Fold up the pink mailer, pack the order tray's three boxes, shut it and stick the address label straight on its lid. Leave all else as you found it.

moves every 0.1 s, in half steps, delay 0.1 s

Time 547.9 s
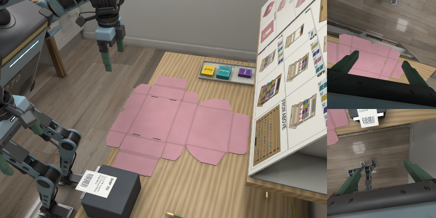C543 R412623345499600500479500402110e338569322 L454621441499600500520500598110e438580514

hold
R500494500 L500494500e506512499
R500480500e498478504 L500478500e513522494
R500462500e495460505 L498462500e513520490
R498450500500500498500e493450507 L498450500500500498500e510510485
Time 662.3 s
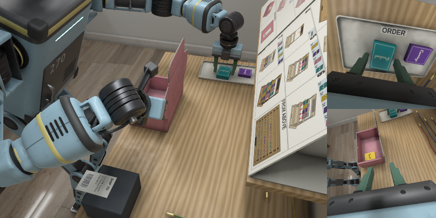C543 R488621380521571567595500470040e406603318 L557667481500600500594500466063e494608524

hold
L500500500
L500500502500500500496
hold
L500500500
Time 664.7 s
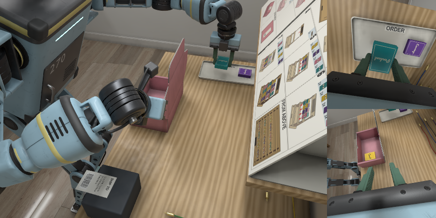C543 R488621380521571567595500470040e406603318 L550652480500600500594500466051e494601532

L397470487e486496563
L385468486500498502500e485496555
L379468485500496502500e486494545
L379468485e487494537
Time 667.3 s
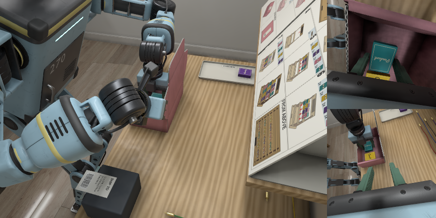C543 R488621380521571567595500470040e406603318 L486668438500600500595500470060e493613514

L500396504
L507392523500506496500
L516422548505516495500e507448539
L532454581505524491500e501462571
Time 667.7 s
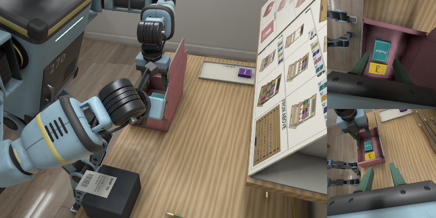C543 R488621380521571567595500470040e406603318 L487648442502600501594498465060e495602517

L546482604507532489503e494478598
L550494617508536487500
L550498619508536485500
L550498615508536485500
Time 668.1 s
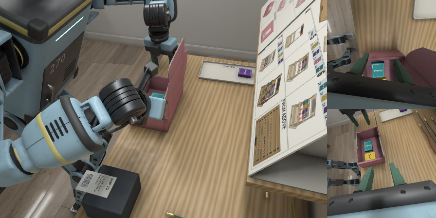C543 R488621380521571567595500470040e406603318 L497645466513599504582491443063e492599540

L555500608510538485500
L568506585510542483500
L583514561510548481500
L599522530513552479500e484500528
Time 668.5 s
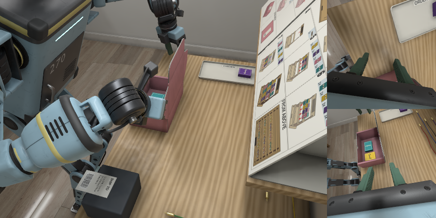C543 R488621381521571567595500470040e406603318 L512646485526596504558487420063e484599558

L612528506513556477500e498502504
L622530491513560475500e505508491
L625534487513560475500e508514485
L625532485511560475500e511514479
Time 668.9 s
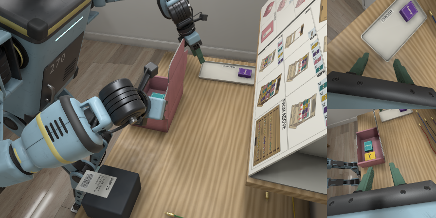C543 R488621380521571567595500470040e406603318 L537653486542591498517490402063e485600557

L623534485511560475500e511514479
L621534483511560475500
L613530484511556477500
L570516488506534485500
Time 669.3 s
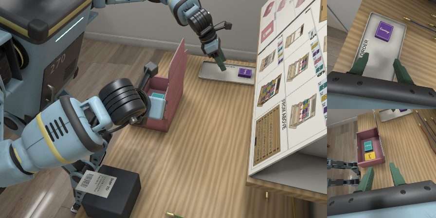C543 R488621380521571567595500470040e406603318 L565660483553583483470500405063e487603552

L525506495501512492500
L502500496
hold
hold
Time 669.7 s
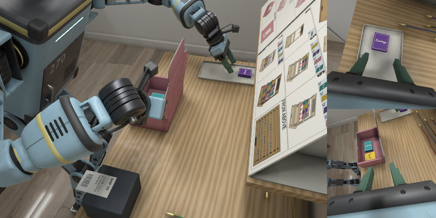C543 R488621380521571567595500470040e406603318 L566660483555582482468501405063e488604551

hold
L498500498
L499500496
hold
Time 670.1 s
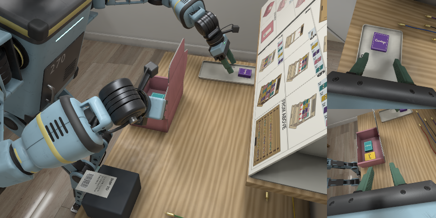C543 R488621380521571567595500470040e406603318 L566661482555582482468501405063e488604551

hold
hold
L527504497500500502497
L553508494500500502496
L559512493500498500496
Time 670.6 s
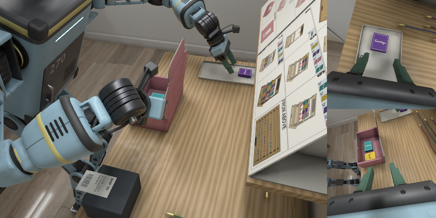C543 R488621381521571567595500470040e406603318 L570661482554582482468500405059e490605546

L553514494
L537522494
L521528495
L508522497
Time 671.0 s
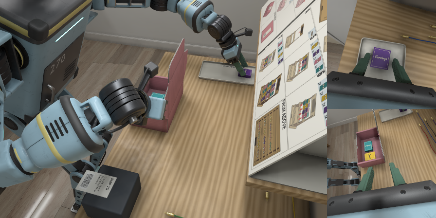C543 R488621380521571567595500470040e406603318 L580665481554582482469500405056e492608538

hold
hold
L500502500500500500496
hold
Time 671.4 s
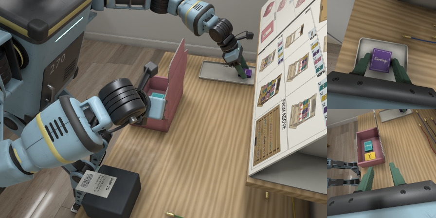C543 R488621380521571567595500470040e406603318 L580667480555582482469500405053e492608538

hold
L500502500500500500496
hold
L500502502500500502496
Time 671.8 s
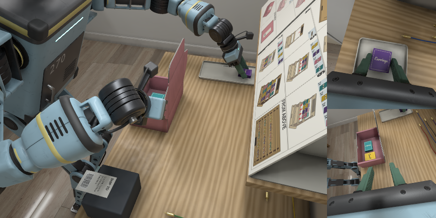C543 R488621380521571567595500470040e406603318 L580667480555582482469500405046e492608538

hold
L502502500500498500496
hold
L500502500500500500500
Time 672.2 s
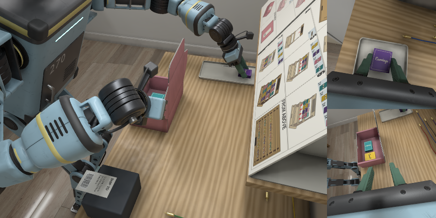C543 R488621380521571567595500470040e406603318 L580667480555582483469500405045e492608538

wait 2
L488484502
L471468506
L444464509500498500500e485474553
L418476510500494502500e480478562
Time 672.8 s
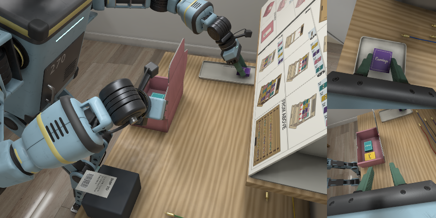C543 R488621380521571567595500470040e406603318 L574662482555582483470500405045e490605544

L400476512498484504500e476484564
L388476512497472506500e477486554
L382468512497464506500e481484542
L376468511497460508500e486486529
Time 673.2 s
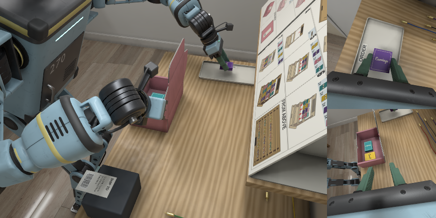C543 R488621380521571567595500470040e406603318 L554657484555583490484498401045e485602556

L374466511497456508500e492486517
L374466511497456510500e497488508
L376468509497456510500e505490495
L381470503497456508500e512490481
